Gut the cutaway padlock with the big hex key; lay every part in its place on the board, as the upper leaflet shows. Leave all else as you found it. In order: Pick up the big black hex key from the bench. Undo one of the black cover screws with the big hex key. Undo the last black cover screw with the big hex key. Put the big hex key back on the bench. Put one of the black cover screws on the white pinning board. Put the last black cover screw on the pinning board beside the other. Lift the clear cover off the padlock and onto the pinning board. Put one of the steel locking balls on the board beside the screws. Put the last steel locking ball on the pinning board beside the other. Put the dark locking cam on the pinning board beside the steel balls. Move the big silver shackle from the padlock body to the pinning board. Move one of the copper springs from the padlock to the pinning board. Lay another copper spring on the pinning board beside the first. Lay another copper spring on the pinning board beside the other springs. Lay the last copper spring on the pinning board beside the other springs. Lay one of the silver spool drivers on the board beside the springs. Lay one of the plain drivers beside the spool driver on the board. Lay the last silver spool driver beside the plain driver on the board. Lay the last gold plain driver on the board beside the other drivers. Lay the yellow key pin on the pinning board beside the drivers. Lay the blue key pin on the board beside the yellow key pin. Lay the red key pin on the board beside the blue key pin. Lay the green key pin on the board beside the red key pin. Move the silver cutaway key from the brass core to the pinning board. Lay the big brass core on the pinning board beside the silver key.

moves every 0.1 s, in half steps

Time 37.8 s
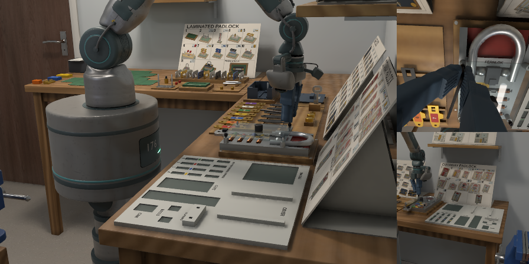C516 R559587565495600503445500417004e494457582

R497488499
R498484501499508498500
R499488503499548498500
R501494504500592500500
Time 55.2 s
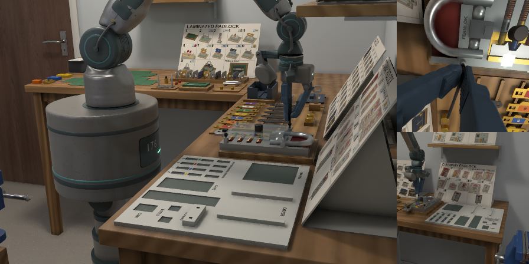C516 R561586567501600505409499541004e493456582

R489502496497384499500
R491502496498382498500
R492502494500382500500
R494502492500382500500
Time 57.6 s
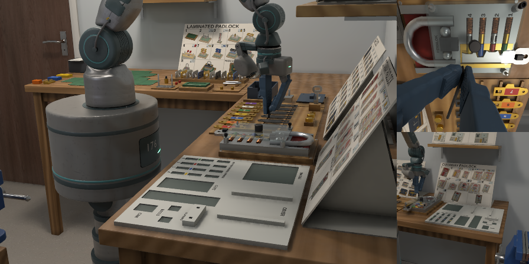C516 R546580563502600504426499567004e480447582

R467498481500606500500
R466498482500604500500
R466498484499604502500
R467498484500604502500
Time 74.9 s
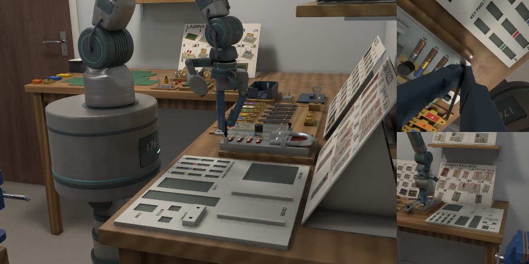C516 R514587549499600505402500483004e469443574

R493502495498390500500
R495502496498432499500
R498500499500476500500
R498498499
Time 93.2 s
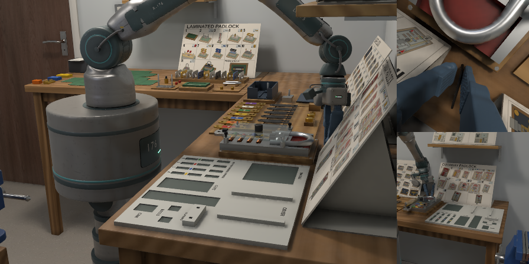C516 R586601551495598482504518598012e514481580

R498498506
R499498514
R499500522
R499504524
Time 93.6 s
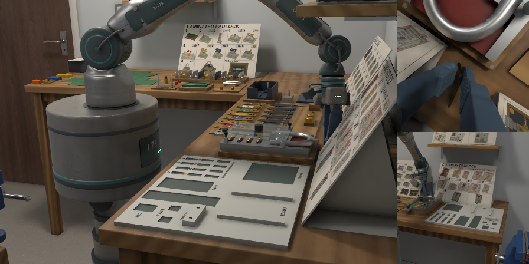C516 R587602553495598482504518598012e514480581

R499506524
R499504526
R499490520
R496472508
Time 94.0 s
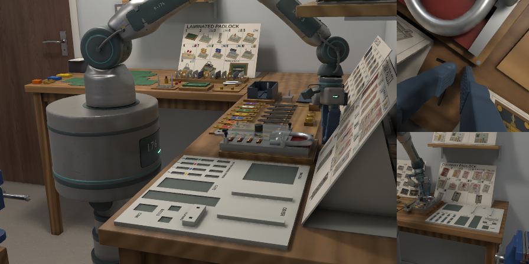C516 R587602558495598482504518598012e515480584

R496470498
hold
hold
R498498500
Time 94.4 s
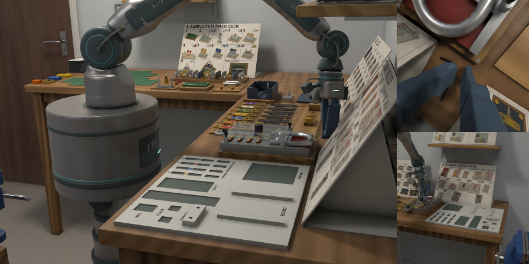C516 R587599558495598482504518598012e513478584

hold
hold
R466466513500500500503
R437438526
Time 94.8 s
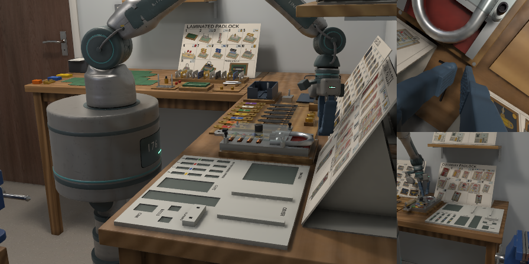C516 R582595560495598482504518598012e511475585

R421426535500504500500
R423438535502514500500
R439460531508550500500
R454478526512586499500
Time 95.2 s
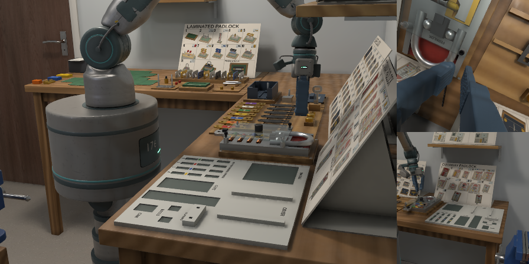C516 R568583567493599487529515594015e499460588

R462490522514604497500
R463492522512608493500
R466494521510608490500
R471496519510606490500
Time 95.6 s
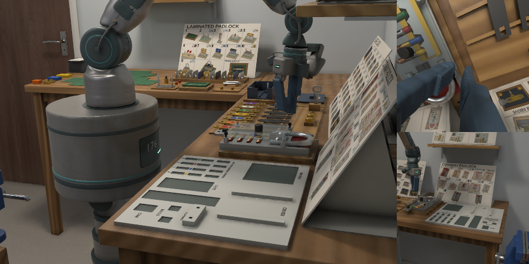C516 R561582572494600501590505544015e494456586

R478496512522598495500
R486494508539586498500
R498494500564568498500
R508492494582552493500
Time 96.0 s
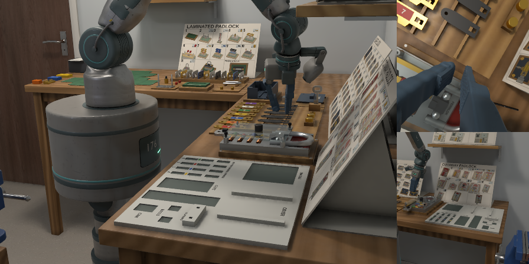C516 R559582574505593537599500485015e491455578

R519492488591544482500
R525494483591540473500
R525506479577526471500
R522520477561510474500
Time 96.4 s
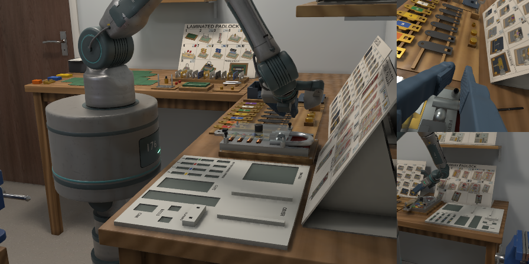C516 R564583570531554578592501462015e495469555

R512518487536502483500
hold
hold
hold
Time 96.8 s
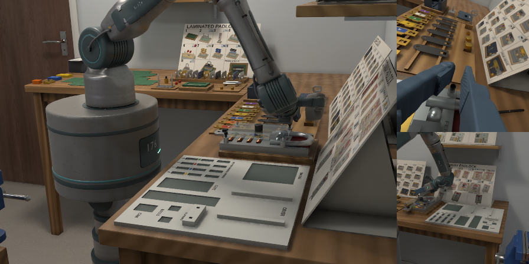C516 R565584569534544583592501462015e498478548

hold
hold
R501498502
R501498504
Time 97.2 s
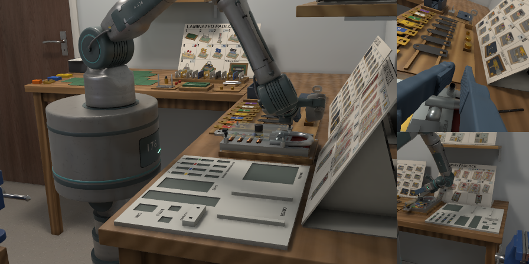C516 R566585568534544583592501462015e498478548

R500500504
hold
hold
hold
R494502502
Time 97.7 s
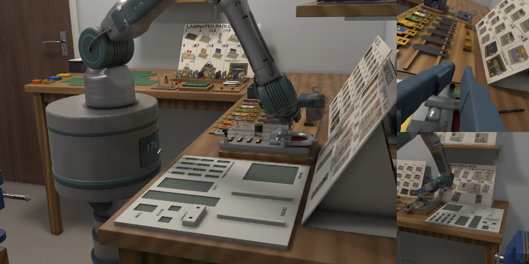C516 R565585569534544583592501462015e498479548

R491508504
R493512503
R497510503
R499504503
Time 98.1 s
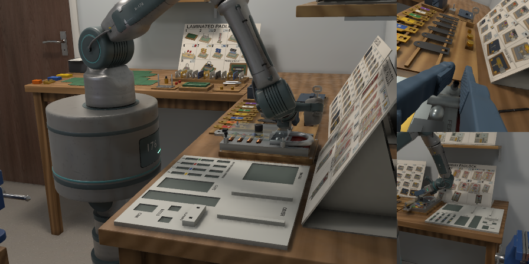C516 R565588569534544583592501462015e499480547

R499500503
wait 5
R496496501
hold
hold
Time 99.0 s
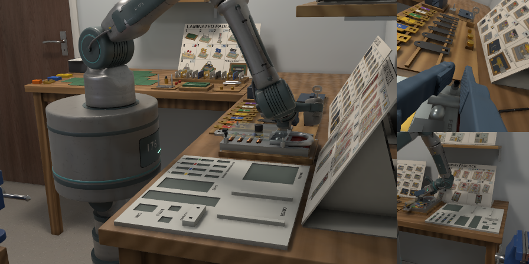C516 R564587569534544583592501462015e499480547

hold
R499500503
hold
R499500503
hold
hold
R497498503
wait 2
R497496503
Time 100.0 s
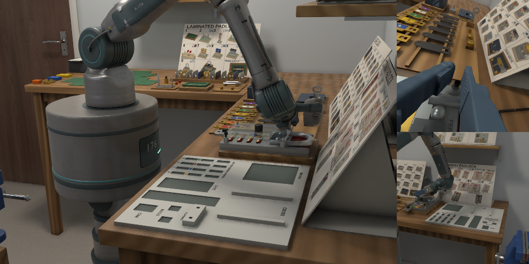C516 R564588569534544583592501462015e499480547

hold
hold
R499498503499500498493
hold
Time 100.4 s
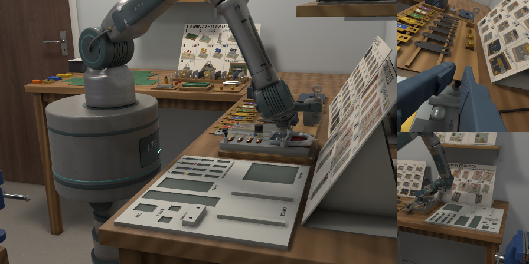C516 R564588569534544583592500462010e499480547

hold
hold
hold
R499498503500500500497
hold
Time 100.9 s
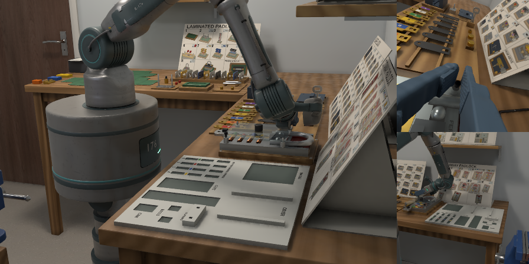C516 R564588569535544583592500462009e499480547

hold
R499490503
R499482503
R497474503
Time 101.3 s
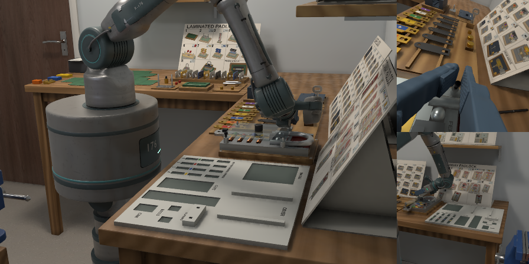C516 R564586569535544583592500462009e498479548

R496474501
R498482501
hold
hold
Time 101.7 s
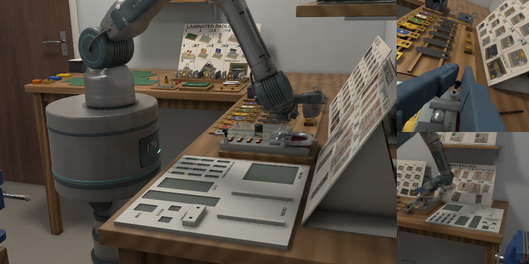C516 R564583569534544583592500462009e497476549

hold
R460482502481492507500
R421470500463482514500
R404468486460468512500
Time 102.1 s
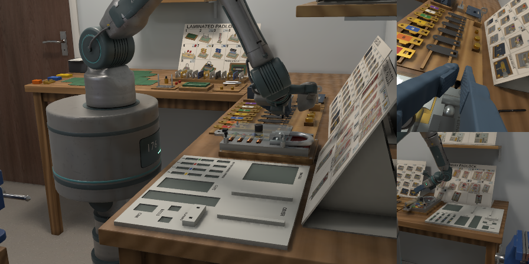C516 R556580569527556578595500467009e491467553

R408480468467454508500
R416492448479442505500
R416498437488434502500
R418502430492430500500
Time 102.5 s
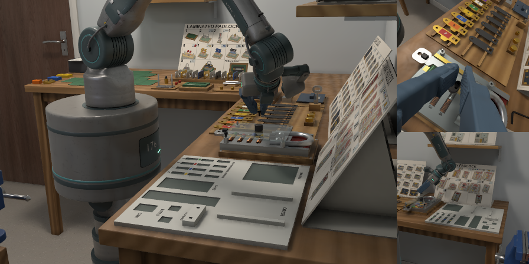C516 R537577559496569572600499507009e487463553

R416502430492430501500
R418500430492430500500
R420500428494430498500
R421500427495430497500
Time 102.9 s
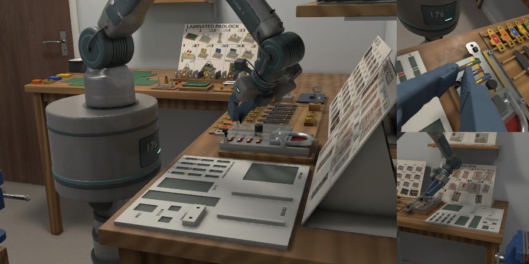C516 R520578543463573558583499555009e489466551

R422500426492430497500
R426500424494430497500
R434502420496432498500
R449504411499442506500
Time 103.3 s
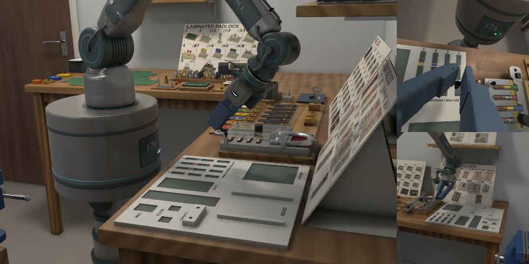C516 R504578526443576531546498589009e487465551

R460506406503450514500
R471508402503456518500
R476508401501458518500
R476506401500458518500
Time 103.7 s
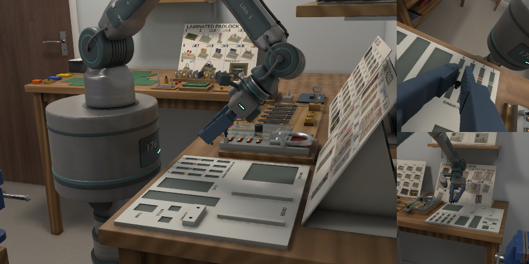C516 R498580504428568512515499599009e491473545

R477506400498458518500
R477506401497458518500
R478506399496458518500
R479506400494456518500
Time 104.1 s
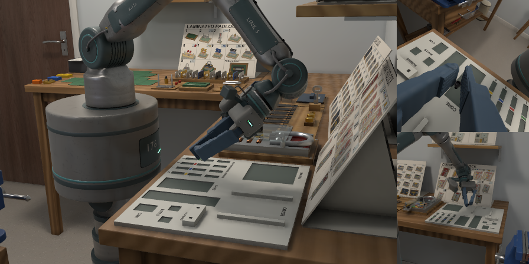C516 R493582482420558488485499599009e493481540

R481508399495456519500
R480506400493458519500
R482508399490458516500
R484508401489456515500
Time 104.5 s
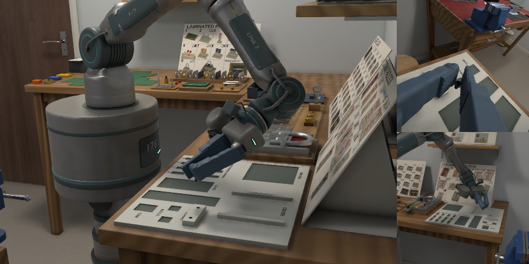C516 R489584460421547461456499590009e493487535

R483514410489456517500
R488524436489466514500
R492532464490480510500
R497520485493490505500
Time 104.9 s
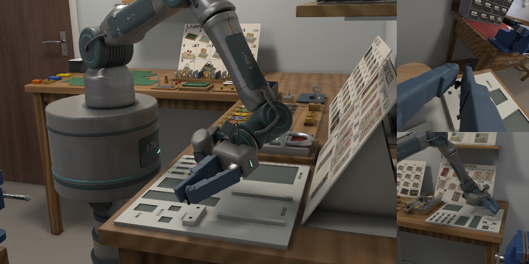C516 R487590445428536441436499577009e492493530

hold
hold
R497498503
R499500502
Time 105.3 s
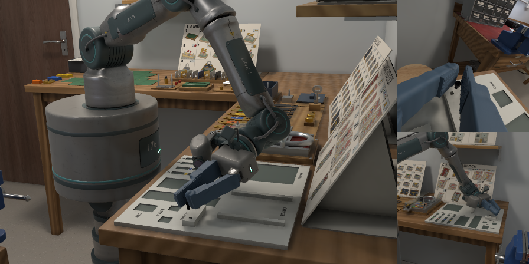C516 R487591445429535439435500576009e492494530

R502510501499500502500
R507518501
R506514502
R502502501500498500500
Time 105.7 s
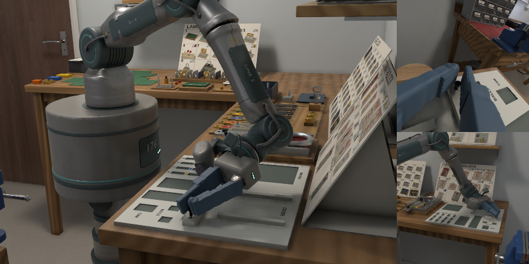C516 R488594444429534439435500576009e494497529

hold
hold
R497500503
R497504503
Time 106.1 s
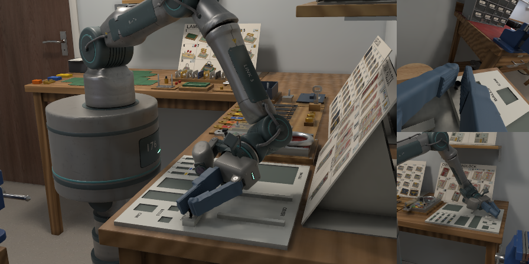C516 R488594444429534438434500575009e493497529

R497506503
R499506501
hold
hold
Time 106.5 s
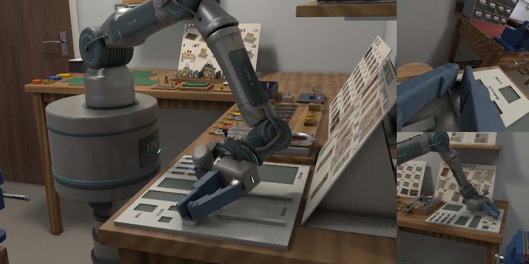C516 R488596444429534438434500575009e494498529

hold
hold
R497496503500500500504
hold
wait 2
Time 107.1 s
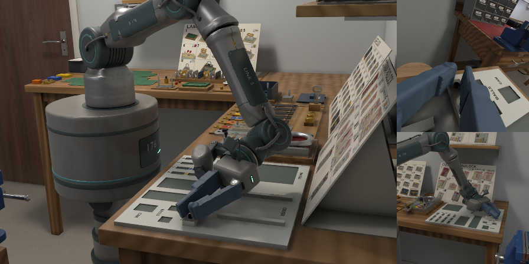C516 R487596444429534438434499575013e494498529

hold
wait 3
R500496503
R500486503
R497474503
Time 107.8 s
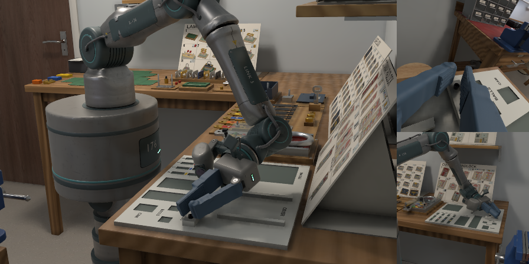C516 R488594444429534438434499575013e494498529

R496468504
R496468504
hold
R499492501
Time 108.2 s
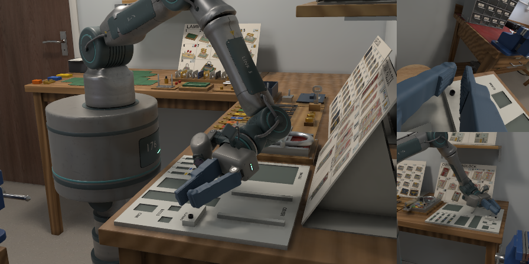C516 R487590445429534438434499575013e492493530

hold
hold
R509484543503492497503
R520474583505484494500
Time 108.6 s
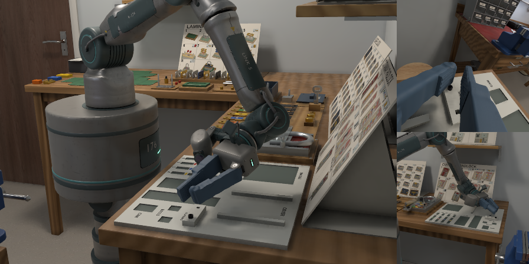C516 R489588450432536436431499572014e493490532

R524472601504484493500
R521484602503486497500
R523492602503486497500
R522492603503484497500
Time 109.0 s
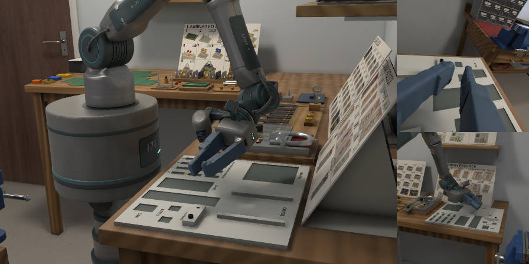C516 R494585472442540429423500563016e495477546

R522490604502486499500
R522490605502486499500
R522490603504486499500
R522490604504486499500
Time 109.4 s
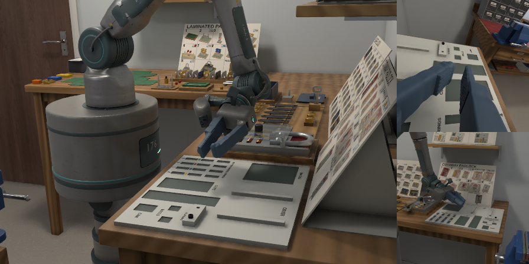C516 R499583494451541423416500554016e498469560

R522492605502486499500
R523492605502486499500
R522490605503486498500
R523490603504486498500
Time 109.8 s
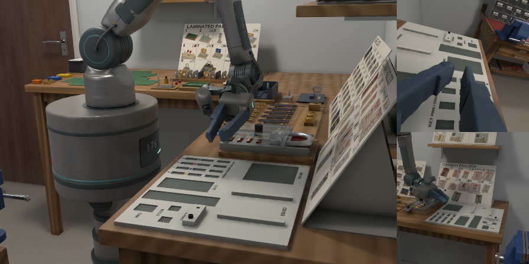C516 R504581517461543419410500543016e500464577

R521494601502486499500
R522500596502486499500
R518506577503490501500
R515510559502494499500
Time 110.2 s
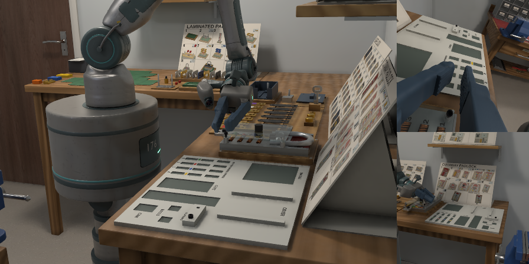C516 R509582535468543416406500535016e501462592

R514516548502496499500
R511516543
R505510526
R501502508
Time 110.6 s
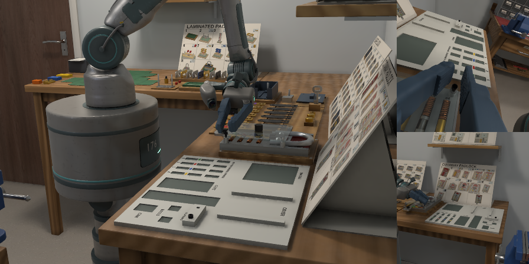C516 R511585543470544415406500534016e504465598

hold
R497498499500498500500
hold
hold
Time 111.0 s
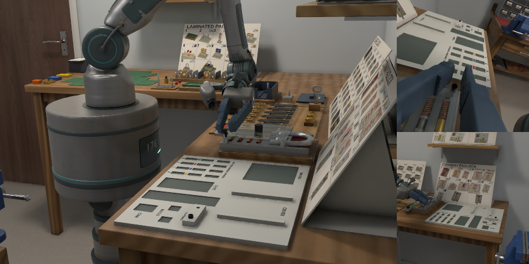C516 R511585543470544415406500533016e504465599

hold
hold
R497498497
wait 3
R499504498
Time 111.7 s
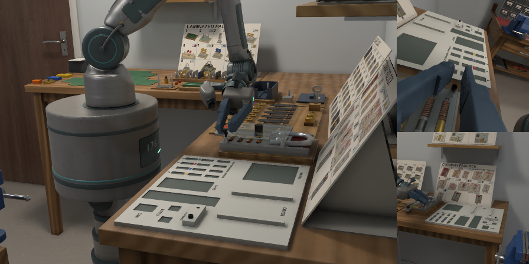C516 R511585542470544415406500533016e504465598

R499512498
R497514499
R498510501
R498504501
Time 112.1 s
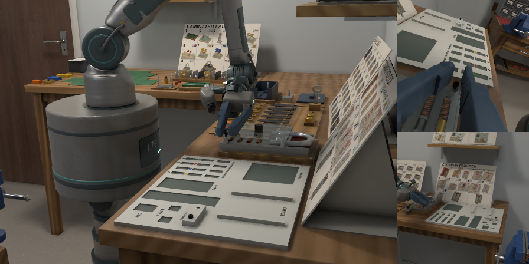C516 R511587542470544415406500533016e506467598

hold
hold
R497502499
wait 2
R498500501
R500500500
hold
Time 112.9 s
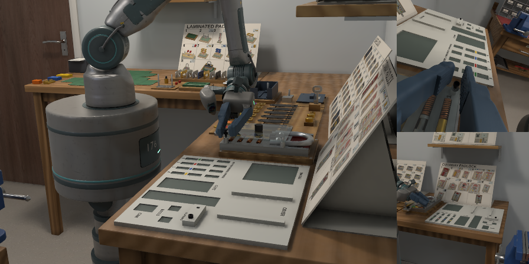C516 R512588542470544415406500533016e506467598

R500498500
hold
hold
R497500499502500499492
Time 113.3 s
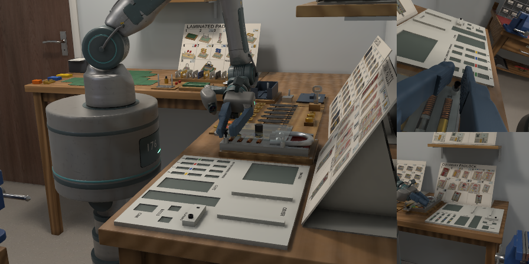C516 R512588542470544415406500533016e506467598

hold
hold
hold
hold
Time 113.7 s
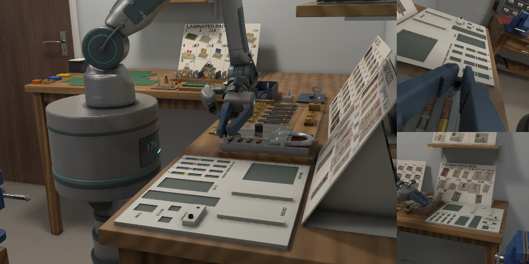C516 R512588542470544415406500533009e506467598

hold
R498498501500500500497
hold
hold
R497490499
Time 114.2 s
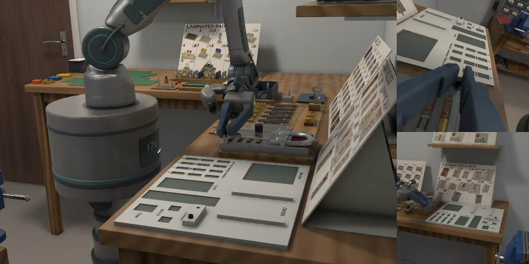C516 R512588542470544415406500533009e506467598

R497482499
R497474499
R497474499
R497484499
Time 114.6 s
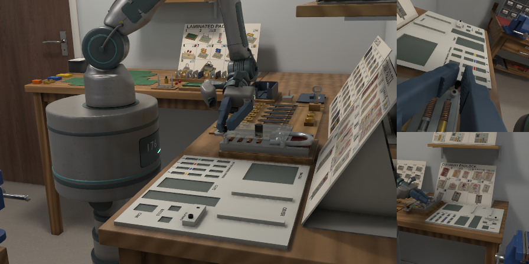C516 R512583542470544415406500533009e503463598

hold
R498498501
hold
hold
hold
